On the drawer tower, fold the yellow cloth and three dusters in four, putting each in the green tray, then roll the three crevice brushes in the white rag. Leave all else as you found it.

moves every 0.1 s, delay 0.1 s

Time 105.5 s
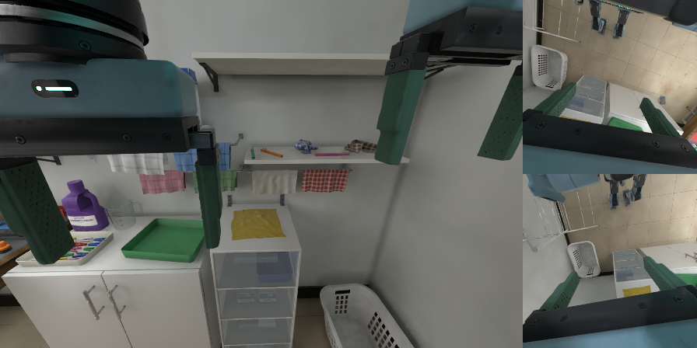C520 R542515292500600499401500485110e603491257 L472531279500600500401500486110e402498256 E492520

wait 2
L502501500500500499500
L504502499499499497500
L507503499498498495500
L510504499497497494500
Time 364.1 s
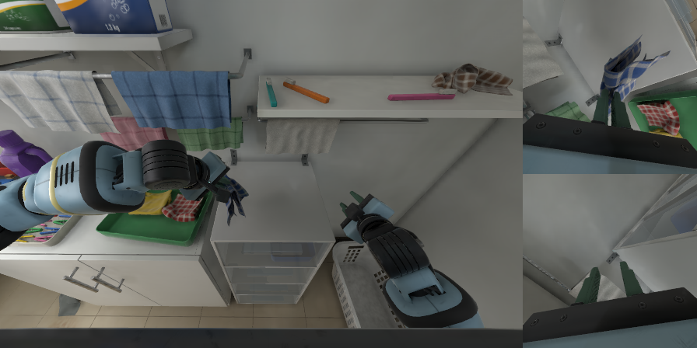C543 R563608333505541591448579467035e597624229 L470595336524578557432556453007e383563283 E500543

L475501502500487499500
L473500503500487499500
L473500503501487499500
L472500503501487500500e488497490
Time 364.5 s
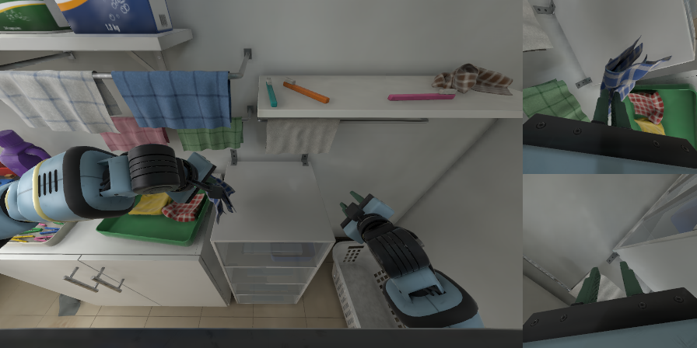C543 R563607333505541591448579467035e598624229 L459595336514578562442557441007e379564280 E500543

L472500503501487500500
L472500504501488499500
L473501503501489499500
L473500503500490500500
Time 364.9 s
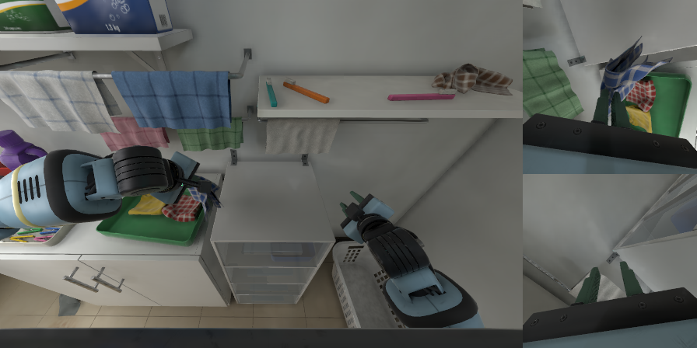C543 R563607333505541591448579467035e598624229 L447595338502576564455558432007e374563275 E500543

L473500502500492500500
L472501503501494500500
L470501503501495500500e485494482
L469501502500495500500
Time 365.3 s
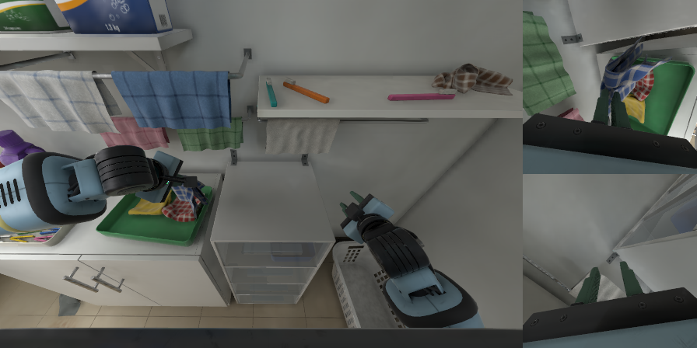C543 R563608333505541591448579467035e597624229 L435595339495576565464559428007e369563269 E500543

L468501502500495499500
L468503502500495499500
L467503502501495500500
L467504502501496500500
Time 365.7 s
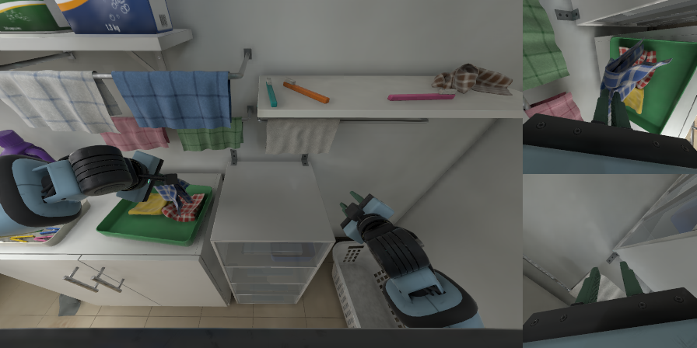C543 R563608333505541591448579467035e598624229 L422596340490576565470560426007e363561261 E500543

L467504503501496500500
L468504503500495500500
L469505502500495500500
L469505502501495500500
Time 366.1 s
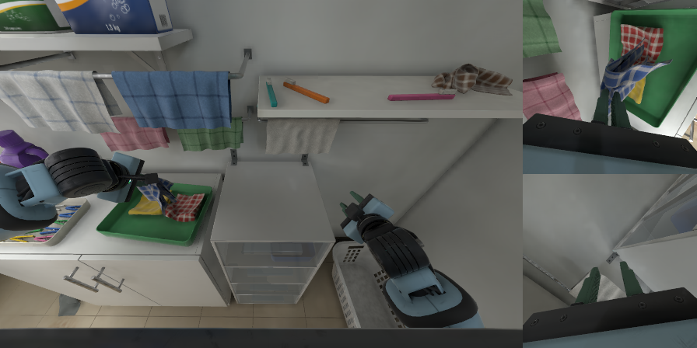C543 R563608333505541591448579467035e598624229 L408598340486575564475560424007e359559252 E500543

L470505503501495500500
L471505503500495500500e495494489
L473506504500495500500
L476506504501495500500
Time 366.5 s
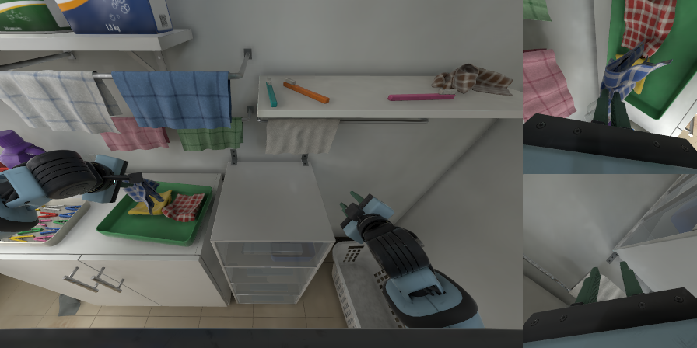C543 R563607333505541591448579467035e598624229 L395600341482575564480561423007e357558246 E500543

L478507504501495500500
L480507504500495499500
L484508504500495499500
L486508505501495500500
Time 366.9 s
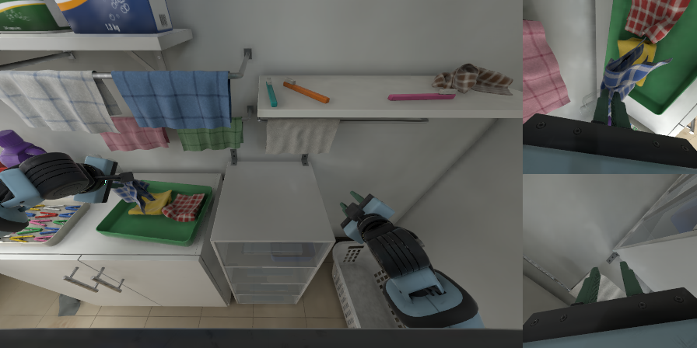C543 R563607333505541591448579467035e598624229 L385603343477575563486561422007e356557244 E500543

L490509506500496500500
L493509508500497500500
L495512514500498500500
L496516519499499501500
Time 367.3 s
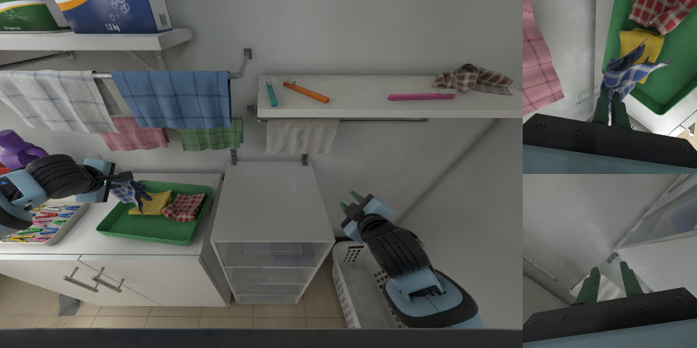C543 R563607333505541591448579467035e598624229 L380607346474574561491562422007e356559245 E500543

L498520520
L498521516
L498523506
L498523497e500503498
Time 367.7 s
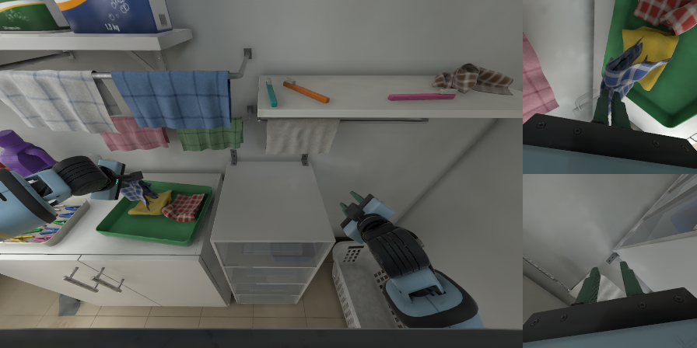C543 R563607333505542591448579467035e597624229 L379615353473575560491560421007e360563252 E500543

L498523490501500500500
L498523487502500500500
L499524484
L498521484501500499500
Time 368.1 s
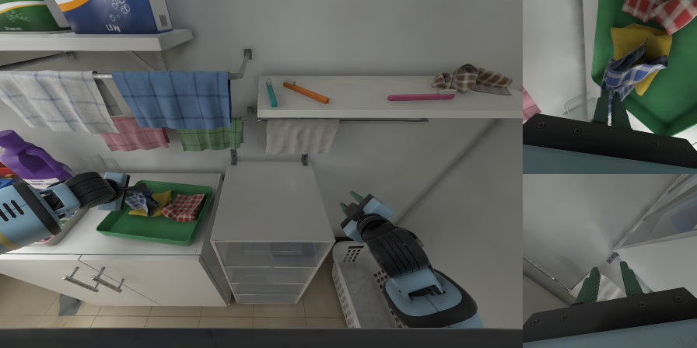C543 R563608333505541591448579467035e597624229 L378625350473574561491562422007e359565250 E500543

L498520483501500499500
L498520482
L498520482
L498520482
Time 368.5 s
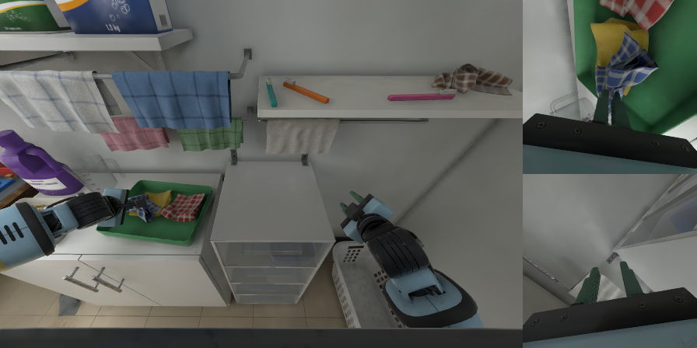C543 R563608333505541591448579467035e598624229 L377634343473573562492563423007e358566245 E500543

L497519483
L498516485
L498513487
L499509490
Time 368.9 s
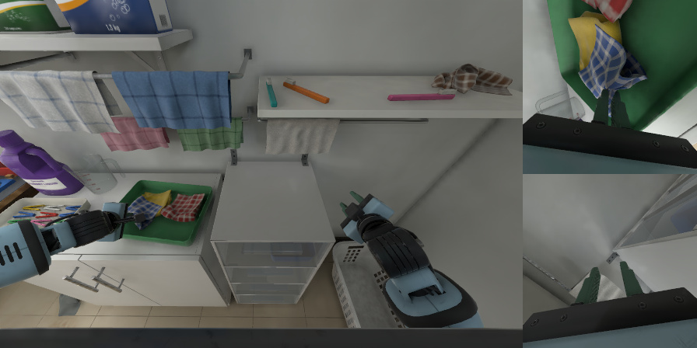C543 R563608333505541591448579467035e598624229 L377642336474573562492563423007e357567242 E500543

L499505495
hold
hold
hold
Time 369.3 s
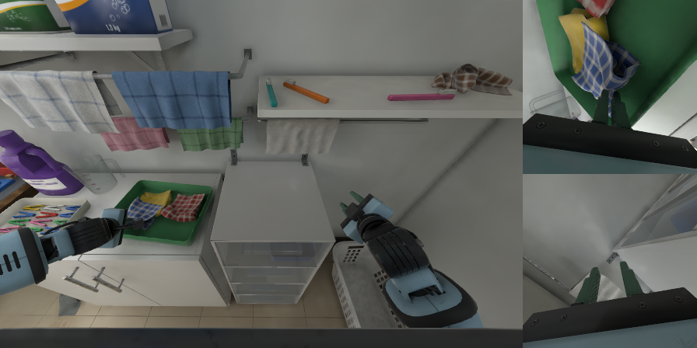C543 R563608333505541591448579467035e598624229 L376644333474573563492563423007e356567240 E500543

L500500500
L500499501500500500515
L501498503
L501498503
hold
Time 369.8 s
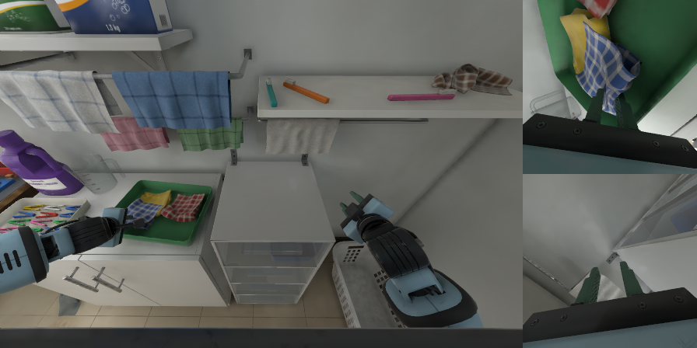C543 R563608333505541591448579467035e598624229 L377644334474573563492563423022e357567240 E500543

hold
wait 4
L501496498
L502493496500500501503
L503490493
